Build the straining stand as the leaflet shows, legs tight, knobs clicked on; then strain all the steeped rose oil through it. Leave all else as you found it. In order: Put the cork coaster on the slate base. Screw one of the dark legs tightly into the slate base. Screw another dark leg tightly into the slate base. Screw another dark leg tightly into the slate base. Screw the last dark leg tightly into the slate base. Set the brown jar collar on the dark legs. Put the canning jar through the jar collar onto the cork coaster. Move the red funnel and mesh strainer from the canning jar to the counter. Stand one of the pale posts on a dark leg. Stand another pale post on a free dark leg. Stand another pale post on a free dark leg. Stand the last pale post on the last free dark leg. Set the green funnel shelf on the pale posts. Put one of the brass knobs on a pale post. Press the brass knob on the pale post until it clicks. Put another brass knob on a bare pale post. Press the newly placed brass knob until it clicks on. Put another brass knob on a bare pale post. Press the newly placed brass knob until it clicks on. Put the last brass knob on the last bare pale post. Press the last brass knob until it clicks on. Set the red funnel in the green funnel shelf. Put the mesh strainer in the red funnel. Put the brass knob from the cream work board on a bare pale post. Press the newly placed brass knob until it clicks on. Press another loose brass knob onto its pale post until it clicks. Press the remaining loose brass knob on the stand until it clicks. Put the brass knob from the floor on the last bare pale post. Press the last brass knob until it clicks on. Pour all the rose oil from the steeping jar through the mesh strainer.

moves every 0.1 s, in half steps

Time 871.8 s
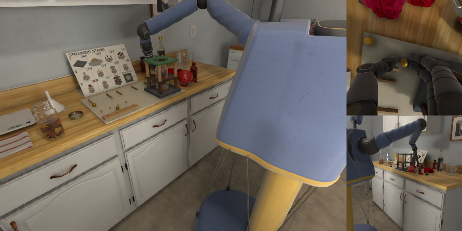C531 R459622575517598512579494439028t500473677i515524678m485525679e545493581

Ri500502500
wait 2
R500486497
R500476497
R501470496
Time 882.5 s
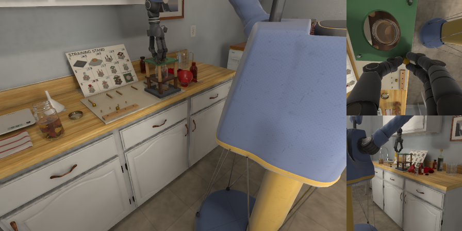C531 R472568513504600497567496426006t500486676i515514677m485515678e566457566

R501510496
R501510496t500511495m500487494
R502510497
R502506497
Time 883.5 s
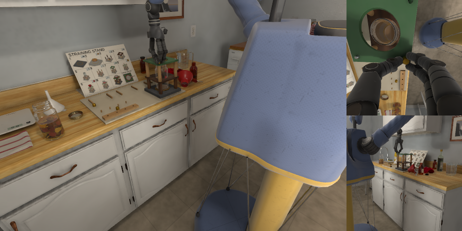C531 R472570513504600497567496426006t500485676i515514677m485514677e566459567

Rt500506498i500497499m500494498
Rt500501500i500499500m500499500
Rt500498500i500502500m500501500
Rt500497500i500503500m500502500
Rt500496500i500504500m500504500
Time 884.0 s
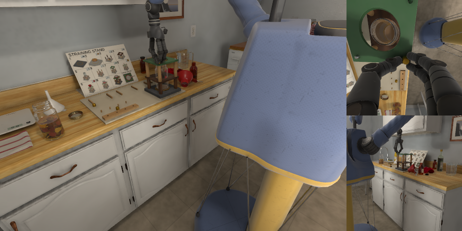C531 R472569513504600497567496426011t500483676i515516677m485516678e566459567

Rt500491500i500509500m500509500
Rt500491500i500511500m500510500
Ri500507501m500507500
Rm500503500
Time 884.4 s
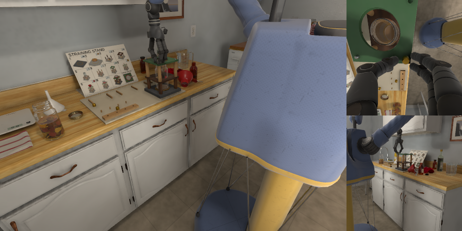C531 R472569513504600497567496426030t500474676i515526678m485526678e565459567

hold
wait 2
R502476497
R505458494
R517466478506500505500
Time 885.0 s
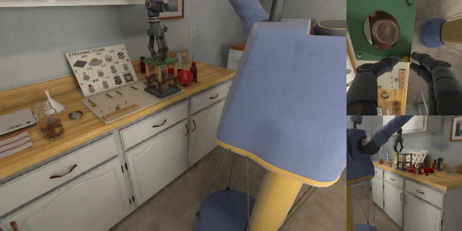C531 R472565513503600497567496426030t500473676i515526678m485526678e567457566

R529488464511500508500
R530500463511500508500
R522500471510500507500e511490496
R512502484505500504500e508494496
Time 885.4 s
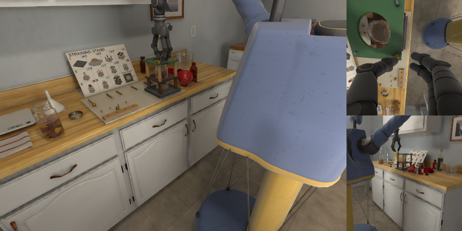C531 R478564507497600505567505426030t500473676i515526678m485526678e570454564

hold
hold
hold
R501500496
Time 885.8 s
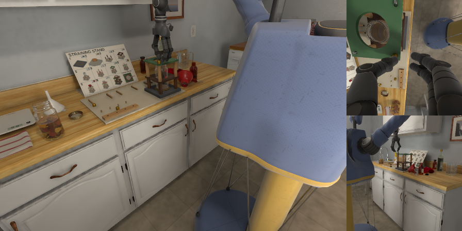C531 R478565506497600505567506426030t500473676i515526678m485526678e570453563

R501504496
R501508496
R500510497
R501512496
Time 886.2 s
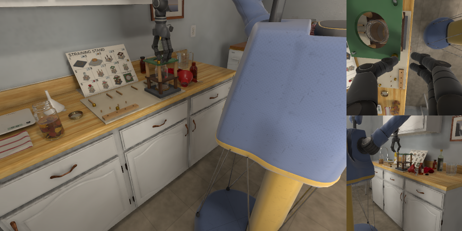C531 R478566506497600505567506426029t500474676i515526678m485526678e570454563

R502516497t500499501
R501520498
R501520498t500498502
Rt500497502
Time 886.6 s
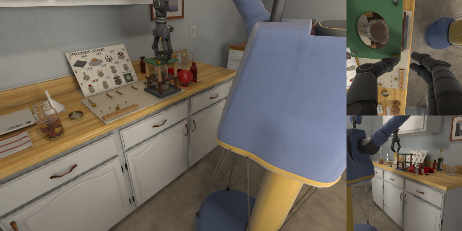C531 R478566506495600506567508426028t500475675i515526678m485526678e569454564

R500498497498500499500t500496503
hold
hold
Rt500499501
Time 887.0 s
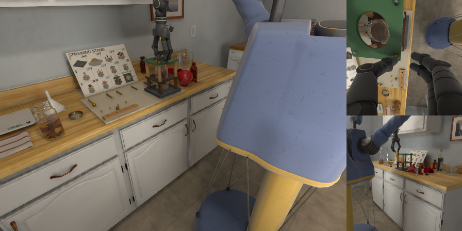C531 R478566506495600506567508426031t500472677i515526678m485526678e570454564

hold
Rt500499500
R502498497498500496500
R503484500
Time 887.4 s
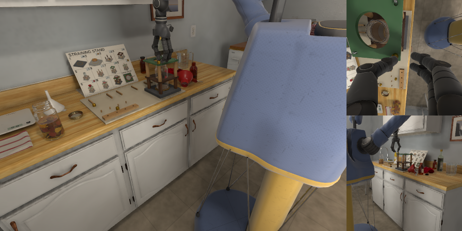C531 R478566506496600506567507426031t500472677i515526678m485526678e570454564

R510466507500500500500
R530460527503500502500t500501499
R554466551506500505500e579494525
R571482571505500506500e598506539
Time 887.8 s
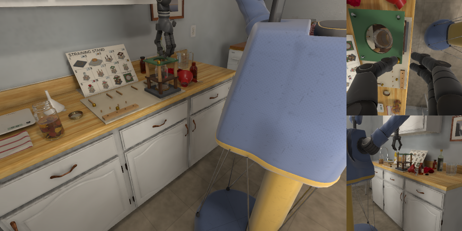C531 R483559513495600507567509426031t500472677i515526678m485526678e580453566

R584494581506500505500e609520547
R589506585506500505500e610532550
R583512583506500505500e607538548
R572522587506500502500e595546549
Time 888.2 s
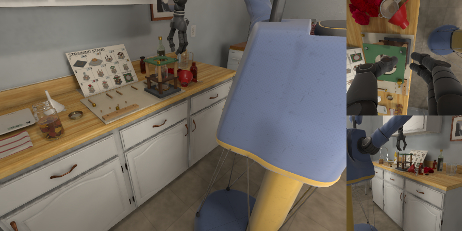C531 R501560531490599511566515426030t500473676i515526678m485526678e603458576

R553534593e575556549
R519548597e541558546
R487560598500500497500e509554542
R460566593498500496500e478548536
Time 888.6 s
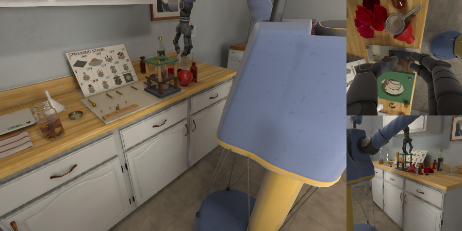C531 R506570551490599511566515427030t500473676i515526678m485526678e613469586

R443566585498500496500e457544530
R432566577498500496500e440538523
R426566572498502496500e430534517
R421566568498502496500e422532514
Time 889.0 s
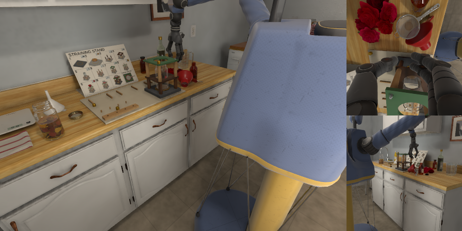C531 R493584569494600507567509426030t500473676i515526678m485526678e602476590

R418566566498500496500e416534512
R413564562497500498500e410536507
R410564560495500496500e405538503
R409564557495500496500e398540499
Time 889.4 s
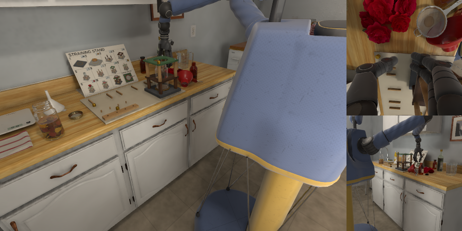C531 R476598582498600503567503426030t500473676i515526678m485526678e583483591

R409562554497500498500e396542495
R414556548497500498500
R423550542497500498500
R435542533498500499500
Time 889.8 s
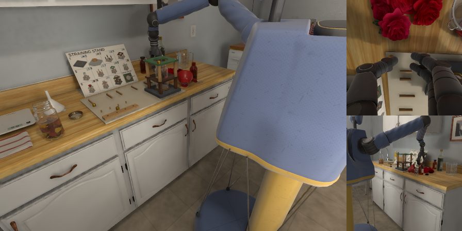C531 R459610593502600499567498426030t500473676i515526678m485526678e563490589

R445534526498500499500
R458522516
R470514510
R485506504502500501500
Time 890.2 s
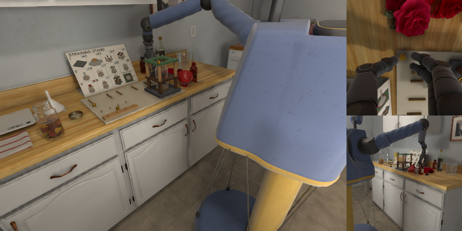C531 R450616597503600498567496426030t500473676i515526678m485526678e553496587

hold
hold
hold
hold
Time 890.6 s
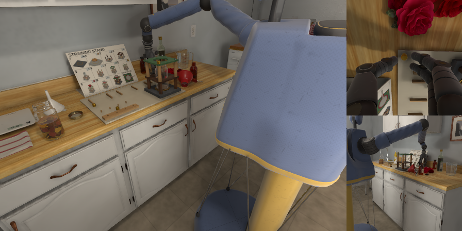C531 R449616598503600498567497426030t500473676i515526678m485526678e552496587

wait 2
R500500497
R500504497
R500506497
R500508497e491522506
